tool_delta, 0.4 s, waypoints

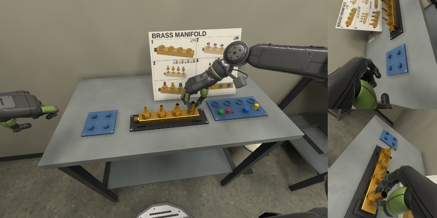R 115 381 375, 1 100 0, -100 1 1, 10, tips 14 34 124, 24 59 125, 5 60 125, -10 42 56, -21 41 52. L -368 324 245, -23 93 29, -80 -1 -61, 22, tips 17 -21 106, 17 -73 107, 6 -43 74, -10 -40 66, -21 -39 60. Base. Head -7 47. Camera 1346, 0 74 68, 100 0 0

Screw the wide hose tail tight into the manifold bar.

R500501500500501568490t503516495i498492497m500494498r500500499l500501499 L500500500500500500501t500500500i500500500m500500499r500500500l500500500 B500500500 E500500
